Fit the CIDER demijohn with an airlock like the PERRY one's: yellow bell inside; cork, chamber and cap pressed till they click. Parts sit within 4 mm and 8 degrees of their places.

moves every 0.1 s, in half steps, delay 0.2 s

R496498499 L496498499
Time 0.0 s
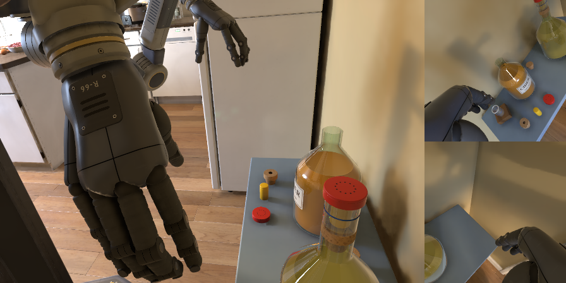C529 R487545304522594527514525404096t515488623i521606624m504606625r487607622l472604602e410499270 L499540428500600500416500555096t515512623i521394624m504394625r487393622l472396602e445553467

hold
Ri501500500r500489501l500498501
Ri502500500m501500500r500458494l502476507
Ri502500500m502500500r502437467l506446496
Rm502500500r503451448l507440468
Rl505463455
Rl501490466
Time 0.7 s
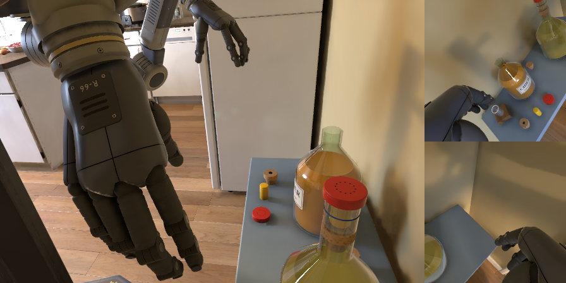C529 R487544304522594527513525404096t515488623i523605624m505606625r489549601l476561605e410499270 L499540428500600500416500555096t515512623i521394624m504394625r487393622l472396602e445553467

Rl500500486
Rr500500495l500501494
L497500490499500497500e495502502
L495504477498500495500e487502506
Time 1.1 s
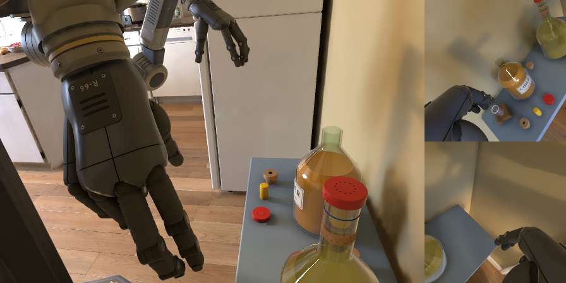C529 R487544304522594527513525404096t515488623i523606624m506606625r490540570l478538563e410499270 L499540428500600500416500555096t515512623i521394624m504394625r487393622l472396602e445553467

L490508461494502492500e478504507
L487510445491502488500e477508505
L486512430490502486500
L488514419489502483500
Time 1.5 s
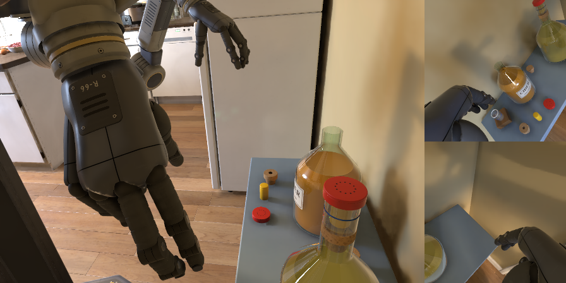C529 R487544304522594527513525404096t515488623i523606624m506606625r490540566l479539560e410499270 L499542421505600497417505555096t515512623i521394624m504394625r487393622l472396602e441554469

R498500499 L487516415487502483500
L485516414487502483500e506546464
L485514421489502483500e507544462
L488510430490504486500
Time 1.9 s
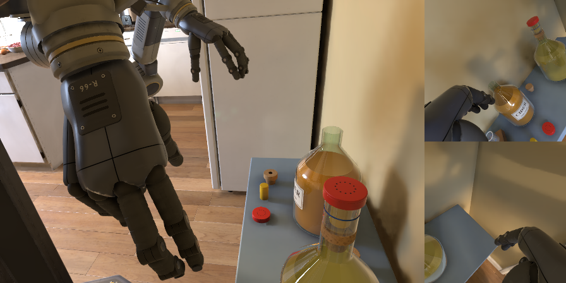C529 R488545304522594527513525404096t515488623i523606624m506606625r490540566l479539560e410499270 L497546401518598487420522555096t515512623i521394624m504394625r487393622l472396602e441562463

L491508446491502488500
L492506463494500492500
L493502478496500494500
hold
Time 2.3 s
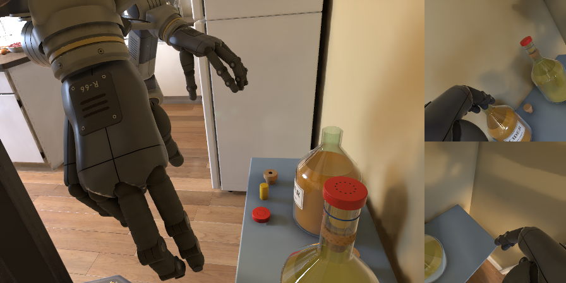C529 R487545304522594527513525404096t515488623i523606624m506606625r490540566l479539560e410499270 L495548390526595482423532555096t515512623i521394624m504394625r487393622l472396602e442568458

hold
hold
hold
hold
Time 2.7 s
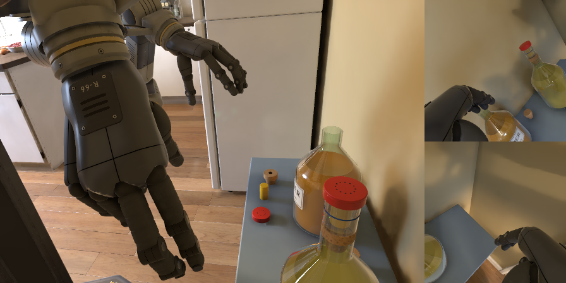C529 R487545304522594527513525404096t515488623i523606624m506606625r490540566l479539560e410499270 L495548388527594480423534554096t515512623i521394624m504394625r487393622l472396602e441569457

L496498501
L494496500
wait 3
L498500499 B500502500
B499508500
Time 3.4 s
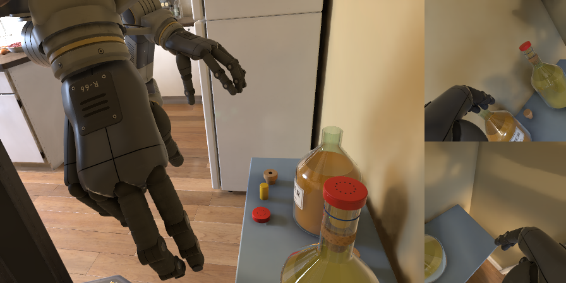C529 R487545304522594527513525404096t515488623i523606624m506606625r490540566l479539560e410499270 L495548388527594480423534555096t515512623i521394624m504394625r487393622l472396602e442569457

B498517500
B498525500
B498533500
B497540500
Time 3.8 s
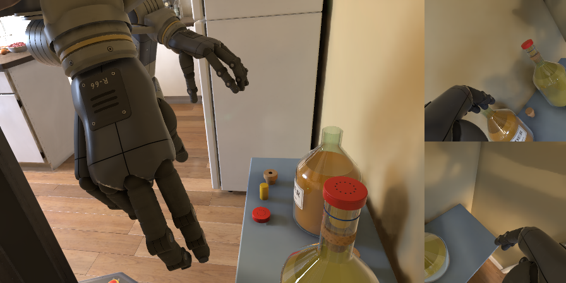C529 R491545311522593528514525404096t515488623i523606624m506606625r490540566l479539560e413499276 L498548395527594481423534555096t515512623i521394624m504394625r487393622l472396602e445569463

B496546500
B495551500
B495556500
B495560500
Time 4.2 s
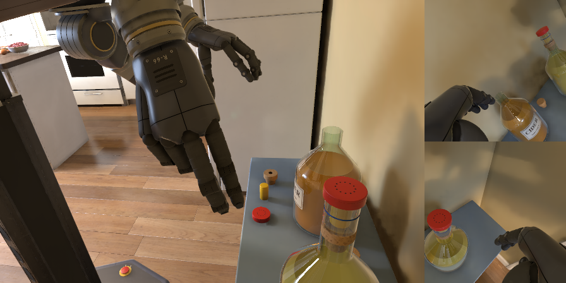C529 R501545329522594528514525404096t515488623i523606624m506606625r490540566l479539560e423499293 L509548413527594481423534555096t515512623i521394624m504394625r487393622l472396602e454569480

B495562500
B494563500
B494564500
B495563500
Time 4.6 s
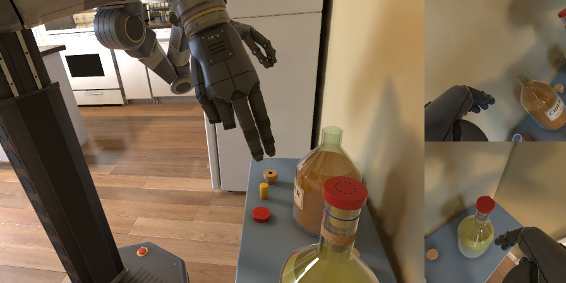C529 R513545351522594527513525404096t515488623i523606624m506606625r490540566l479539560e435499317 L521548435527594480423534554096t515512623i521394624m504394625r487393622l472396602e467569504

B495561500
B495558500
B495554500
B496549500
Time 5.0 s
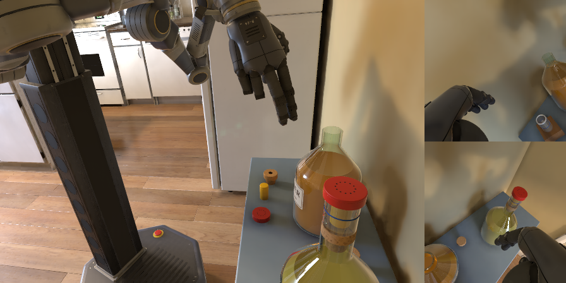C529 R526545375522594527513525404096t515488623i523606624m506606625r490540566l479539560e448499341 L534548459527594480423534554096t515512623i521394624m504394625r487393622l472396602e480569528

B496544500
B497537500
B498529501
B498521501
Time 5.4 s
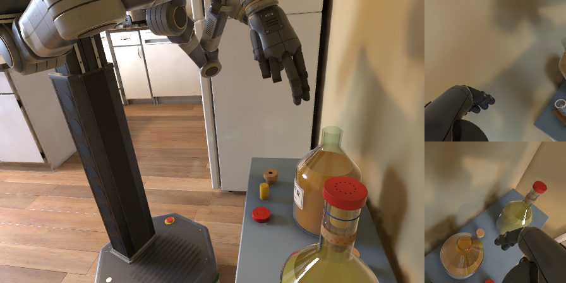C529 R536545392522594527513525404096t515488623i523606624m506606625r490540566l479539560e458499358 L543548476527594480423534554096t515512623i521394624m504394625r487393622l472396602e490569545

B499513500
B499506499
hold
hold
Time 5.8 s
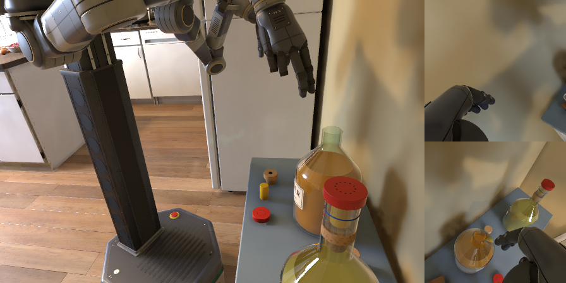C529 R539545398522594527514525404096t515488623i523606624m506606625r490540566l479539560e461499363 L546548482527594480423534554096t515512623i521394624m504394625r487393622l472396602e493569551

hold
hold
R499506504498494499500t500504501i500493501m500496500
R494512504496488501500t500512501i500485501m500488500
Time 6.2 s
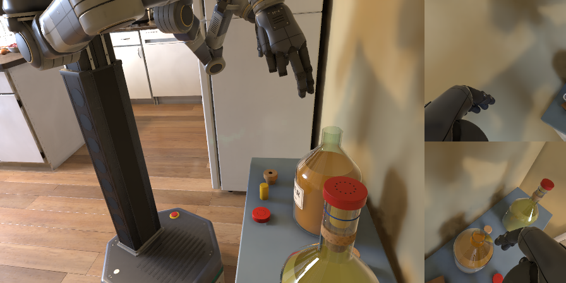C529 R539545397522594527513525404096t515488623i523606624m506606625r490540566l479539560e461499364 L546548482527594480423534555096t515512623i521394624m504394625r487393622l472396602e493569551

R492520504492482499500i501486501m500488500
R494526506490476499500t500513500i501489500m500488500
R494532511490472499500t500512500i500489500m500488500 L496498499
R493536514488468498500t500513500i500490500m500488500
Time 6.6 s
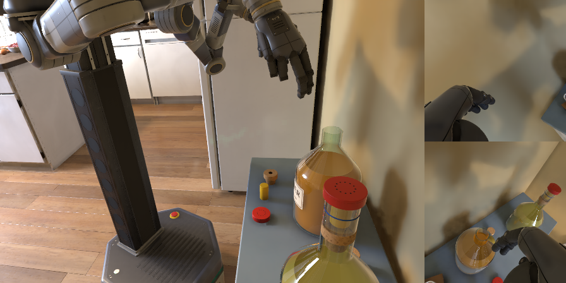C529 R538549399519595525526520406075t515501624i524589626m506593625r490540566l479539560e460501362 L546548482527594480423534554096t515512623i521394624m504394625r487393622l472396602e493569551

R491536514485466499500t500506500i500496500m500495500e494508492
R491536514485466499500t500504500i500498500m500495500e496506494
R490536516487466500500t500503500i500498500m500498500e498510495
R490536516488466498500t501514499i499492499m500493499r500501498l500500498e498510495
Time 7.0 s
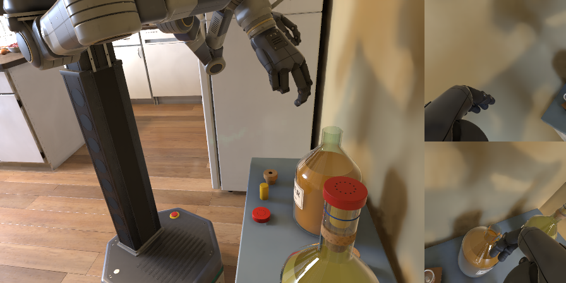C529 R537557402514597519549510414055t515512624i524581626m506583625r490540566l479539560e459503361 L546548482527594480423534555096t515512623i521394624m504394625r487393622l472396602e493569551

R490536516488468498500t500503500i500497500m500498500r500501500l500500499
R490536518487468500500t500498500i500502500l501500500
R492536518487466500500m500502500r500500501
R492536516486466497500l500500501
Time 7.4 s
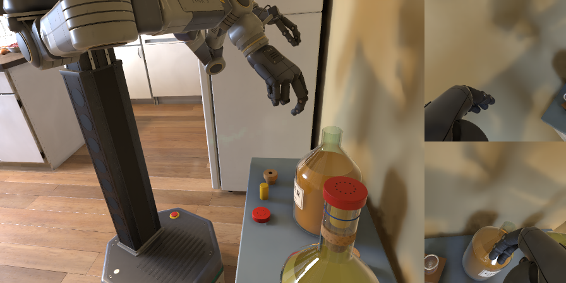C529 R535566405510599513569502428045t515518624i524577625m506578625r490541566l479539559e459506359 L546548482527594480423534555096t515512623i521394624m504394625r487393622l472396602e493569551

R490536516486466497500
R488536517487466500500e499508497
R490536516487468500500e499504497
R492536516488468498500
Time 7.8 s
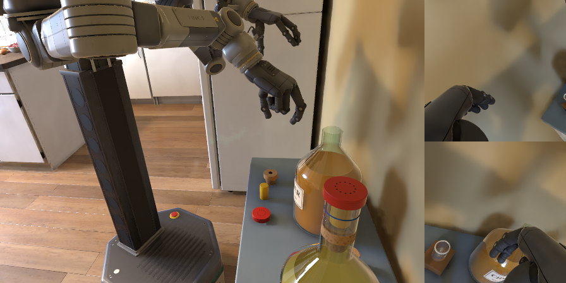C529 R533574409508600504586495449050t515515624i524579625m506580625r490541566l478539560e459509359 L546548482527594480423534554096t515512623i521394624m504394625r487393622l472396602e493569551

R490536516488466498500
R491536514487466500500
R491536514487466500500
R491538514488466498500e502508501
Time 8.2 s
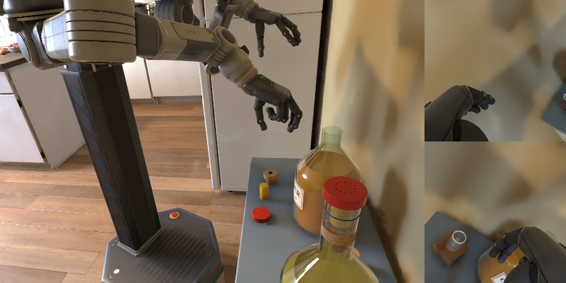C529 R532582412508600497596491473050t515515624i524579625m506580625r490541566l478539560e459511358 L546548482527594480423534555096t515512623i521394624m504394625r487393622l472396602e493569551

R492538512486468497500
R491538514486468497500
R492540512487466500500
R492540510487466500500
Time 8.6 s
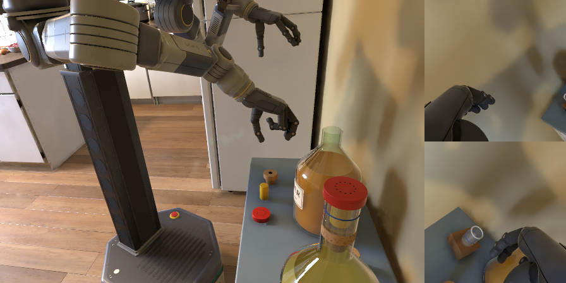C529 R531591415511599489599489499050t515515624i524579625m506580625r490541566l478539560e459514359 L546548482527594480423534554096t515512623i521394624m504394625r487393622l472396602e492569551

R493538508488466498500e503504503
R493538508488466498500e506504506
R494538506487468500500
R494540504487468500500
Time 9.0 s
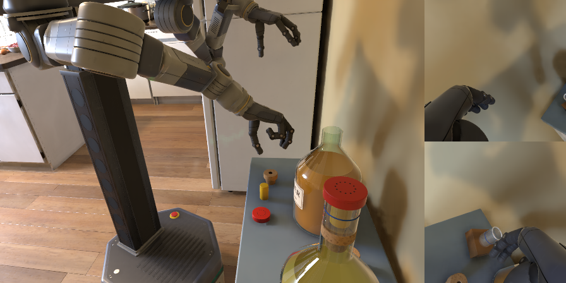C529 R530601417516597482595490529050t515515624i524579625m506580625r490541566l478539560e460515359 L546548482527594480423534555096t515512623i521394624m504394625r487393622l472396602e493569551

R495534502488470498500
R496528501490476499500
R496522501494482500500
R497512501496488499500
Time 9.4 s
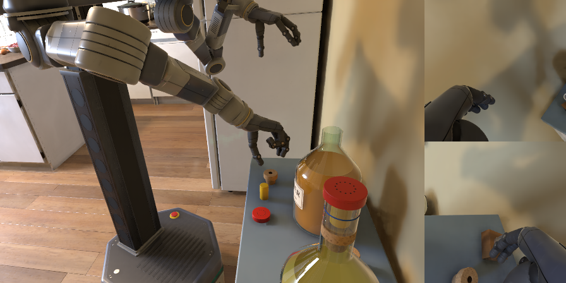C529 R529608417520595477588493547050t515515624i524579625m506580625r490541566l478539560e461517360 L546548482527594480423534554096t515512623i521394624m504394625r487393622l472396602e492569551

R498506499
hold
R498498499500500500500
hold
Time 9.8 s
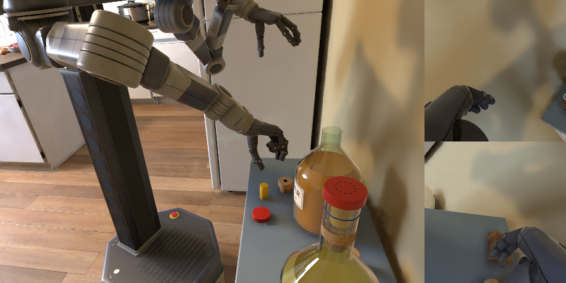C529 R530610417522595477585494552050t515515624i524579625m506580625r490541566l478539560e461518360 L546548482527594480423534554096t515512623i521394624m504394625r487393622l472396602e492569551

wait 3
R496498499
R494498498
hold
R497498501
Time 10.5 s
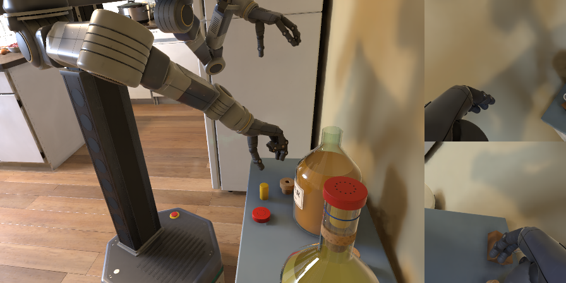C529 R529610417521595477585494552050t515515624i524579625m506580625r490541566l478539560e461518360 L546548482527594480423534554096t515512623i521394624m504394625r487393622l472396602e492569551

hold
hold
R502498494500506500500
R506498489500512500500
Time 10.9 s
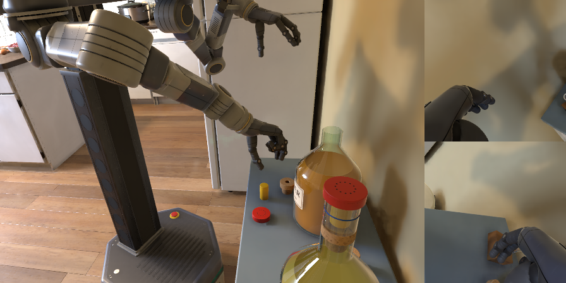C529 R529610417521595477585494552050t515515624i524579625m506580625r490541566l478539560e461518360 L546548482527594480423534554096t515512623i521394624m504394625r487393622l472396602e492569551

R510496484500516500500e503498503
R513494481500520500500e506498506
R518490479500526500500e509498510
R521490476500530500500e509502510
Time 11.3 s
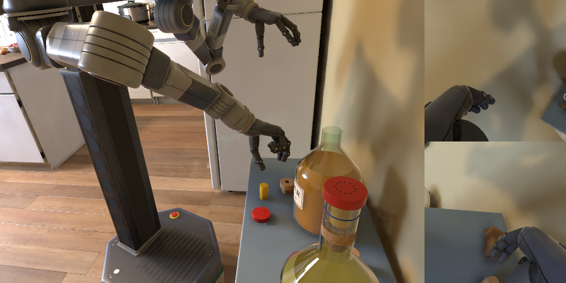C529 R532609414518595474591494542050t515515624i524579625m506580625r490541566l478539560e462518361 L546548482527594480423534555096t515512623i521394624m504394625r487393622l472396602e493569551

R522492474501530498500e511508512
R520496473501530498500
R516500478500526500500
R512506483500522500500
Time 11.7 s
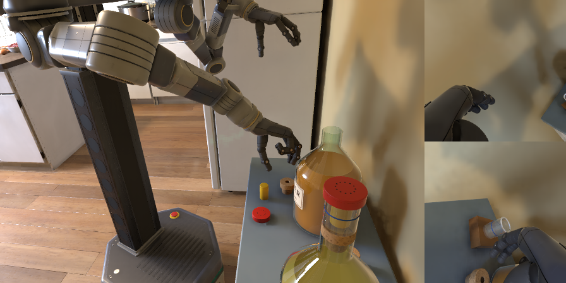C529 R536608409513595472597493523050t515515624i524579625m506580625r490541566l478539560e464519363 L546548482527594480423534554096t515512623i521394624m504394625r487393622l472396602e493569551

R508508490498518499500
R501508496498512499500
hold
hold
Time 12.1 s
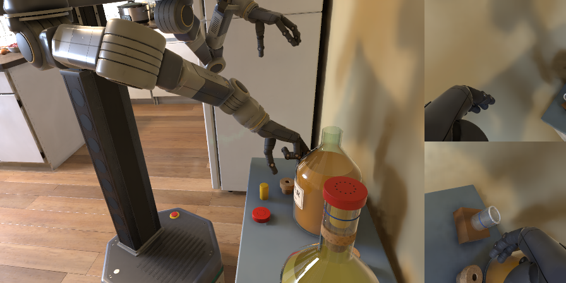C529 R539609406508595469600494507050t515515624i524579625m506580625r490541566l478539560e466522365 L546548482527594480423534555096t515512623i521394624m504394625r487393622l472396602e493569551

hold
R499516497
R501532498e506518508
R500538500
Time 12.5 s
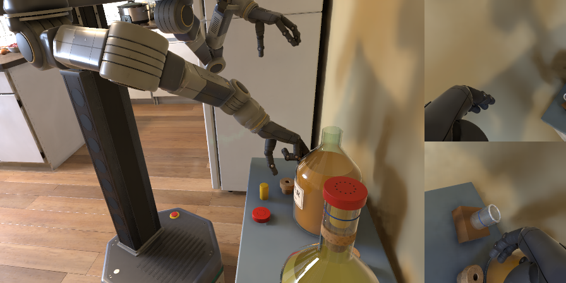C529 R539612406508595469600494506050t515515624i524579625m506580625r490541566l478539560e466524366 L546548482527594480423534555096t515512623i521394624m504394625r487393622l472396602e493569551

R499534502
R498526499
R496518499
hold
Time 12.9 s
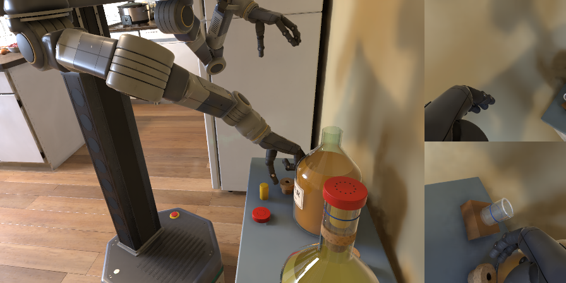C529 R539618406508595469600494506050t515515624i524579625m506580625r490541566l478539560e467529367 L546548482527594480423534555096t515512623i521394624m504394625r487393622l472396602e493569551

hold
hold
Rt500506500i500495500m500496500
hold
Ri500495500m500496500
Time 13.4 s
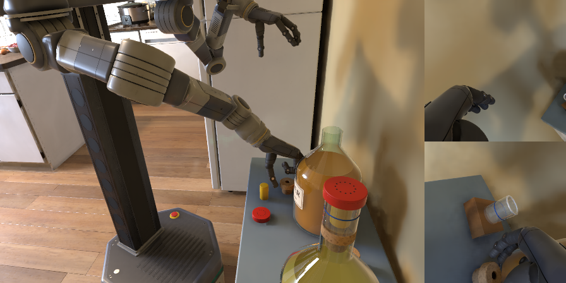C529 R539620406508595469600493506048t515516624i524578625m506579625r490541566l478539560e467529367 L546548482527594480423534555096t515512623i521394624m504394625r487393622l472396602e493569551

Rt500504500i500495500m500496500
Rt500503500i500495500m500496500
Rt500503500i500495500m500496500
Rt500499500i500495500m500496500
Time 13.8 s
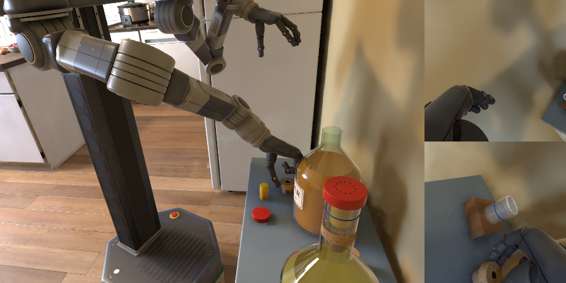C529 R539619406508595469600493506036t515521624i524571626m506573625r490541566l478539560e467529367 L546548482527594480423534555096t515512623i521394624m504394625r487393622l472396602e493569551

Ri500499500m500496500
Rt501513497i499494498m500496498r500500499l501500499
Rt502529492i499489497m500491497r500500497l501500497
Rt503538486i498483494m500486494
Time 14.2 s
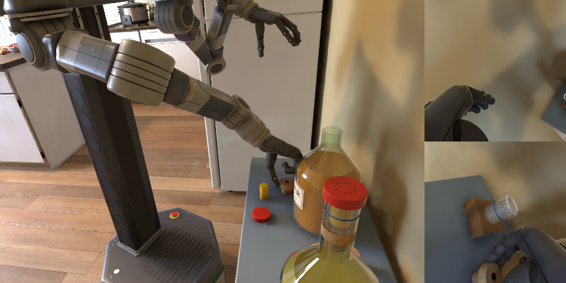C529 R539619406508595469600493506033t515521624i524568625m506570625r490541566l479539560e467529367 L546548482527594480423534555096t515512623i521394624m504394625r487393622l472396602e493569551

Rt503535487m500485494r500500497l501500497
R498494499t504535487i497481494m500483494r500500497l501500497
R498486499
R504476501m499483494r500500497l500500498
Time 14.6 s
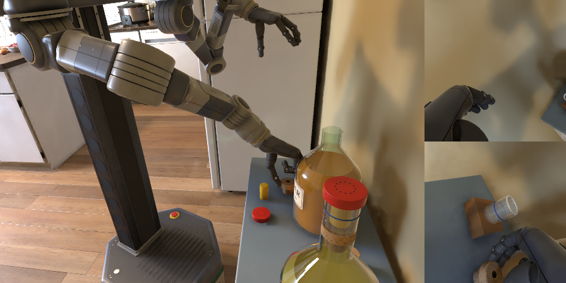C529 R539619406508595469600494506030t515524624i524568625m506570625r490540562l480539556e467529367 L546548482527594480423534555096t515512623i521394624m504394625r487393622l472396602e493569551

R514470507e509480510
R525458513r500500497l500501498e512472513
R535446514e514466515
R540432512e517458519
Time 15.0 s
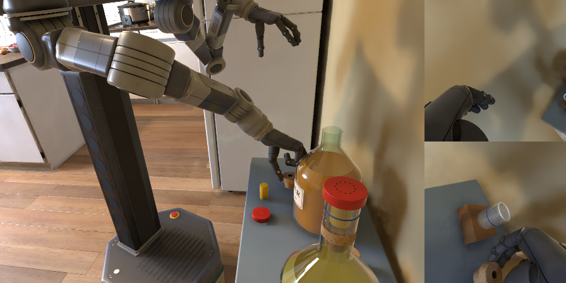C529 R542613407508595469600493506030t515524624i524568625m505570625r491540559l479539553e468525369 L546548482527594480423534554096t515512623i521394624m504394625r487393622l472396602e493569551

R546416508r499501498l500501499
R544406501
R539402490e499452504
R534400480r500502499l500501499e494448500
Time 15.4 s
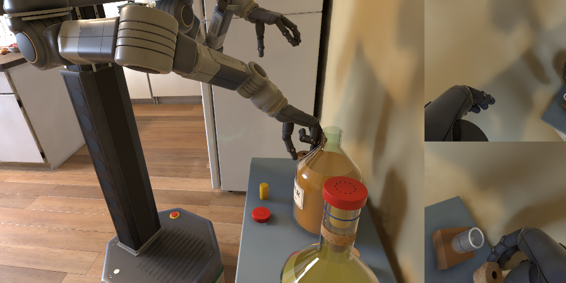C529 R552596409508595469600494506030t515524624i524568625m505570625r490541557l479541552e471515372 L546548482527594480423534554096t515512623i521394624m504394625r487393622l472396602e493569551

R529400472e487452493
R521402463e483458488
R516406455e478462484
R506412441e471466475
